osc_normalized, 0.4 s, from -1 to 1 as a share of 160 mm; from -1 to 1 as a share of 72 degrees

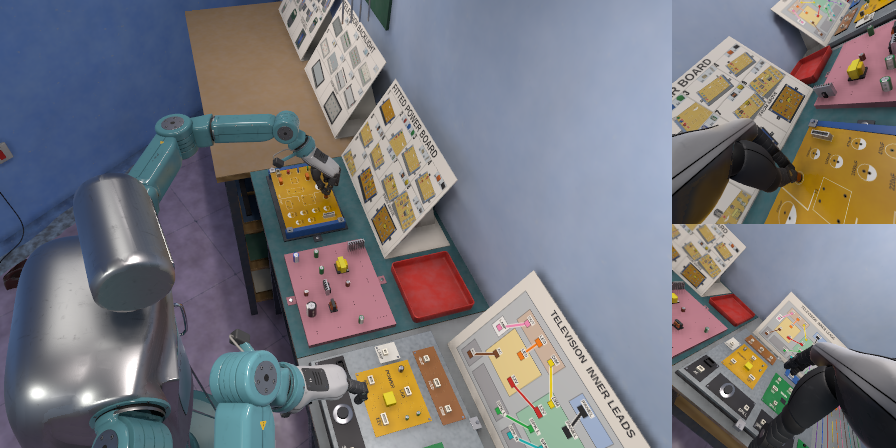R 402 -253 1120, 0 0 -100, 100 0 0, 96, tips 15 -12 123, 21 106 124, 4 106 125. L 592 398 910, 5 -3 -100, -87 49 -5, 0, tips 15 -41 124, 17 -51 125, 6 -44 66. Base. Camera 318 -536 1916, 20 61 -76, 96 -28 3

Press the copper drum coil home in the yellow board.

[0.000, 0.000, 0.000, 0.000, 0.000, 0.000, -1.00, 0.000, 0.000, 0.000, 0.000, 0.000, 0.000, 0.000, 0.000, 0.000, 0.001, 0.001, 0.063, 0.000, 0.000, 0.000, 1.00, 0.000, 0.057, 0.026, -0.007, -0.061, 0.024, 0.000, 0.002, 0.028, 0.000, 0.000, 0.000]
